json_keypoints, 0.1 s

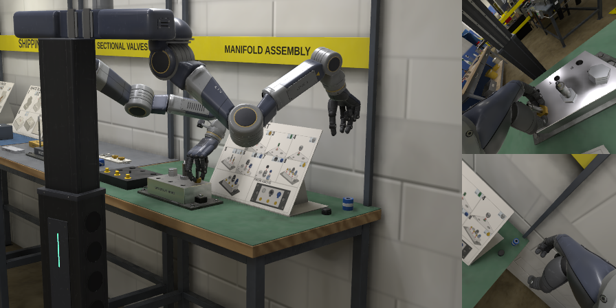R 403 -588 291, 0 0 -100, 99 -10 0, 49, tips 15 15 124, 24 79 125, 6 79 125, -10 40 66, -21 39 60. L 399 -70 86, 0 0 -100, 97 -26 0, 23, tips 15 -27 124, 24 -65 125, 6 -66 125, -10 -43 56, -22 -42 51. Base. Camera -1381 -1355 571, 83 53 -18, 54 -84 0
{"right": {"points": [403.4, -588.2, 410.5, 368.4, -584.7, 290.6, 437.5, -591.7, 290.4], "thumb": [15.0, 14.7, 124.3], "index": [23.7, 78.8, 125.2], "middle": [6.2, 79.4, 125.1], "ring": [-10.0, 40.2, 66.4], "little": [-21.1, 39.2, 59.5]}, "left": {"points": [399.3, -70.5, 205.8, 420.0, -75.7, 85.7, 378.2, -64.4, 85.8], "thumb": [15.1, -27.4, 124.3], "index": [24.1, -64.9, 125.1], "middle": [6.3, -66.4, 125.2], "ring": [-9.8, -43.5, 55.6], "little": [-21.9, -41.6, 50.7]}, "base": [0.0, 0.0, 0.000]}

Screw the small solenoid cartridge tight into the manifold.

{"right": {"points": [403.4, -588.3, 410.6, 368.4, -584.8, 290.7, 437.6, -591.8, 290.5], "thumb": [15.1, 14.9, 124.3], "index": [23.8, 78.4, 125.4], "middle": [6.5, 79.6, 125.0], "ring": [-10.1, 40.3, 66.0], "little": [-21.3, 39.2, 58.9]}, "left": {"points": [398.3, -70.2, 205.0, 423.5, -67.2, 85.0, 372.6, -72.9, 85.0], "thumb": [14.6, -22.9, 124.3], "index": [24.1, -70.5, 125.1], "middle": [6.3, -70.9, 125.2], "ring": [-9.9, -43.1, 56.5], "little": [-21.1, -40.9, 51.4]}, "base": [-0.1, 0.1, 0.000]}
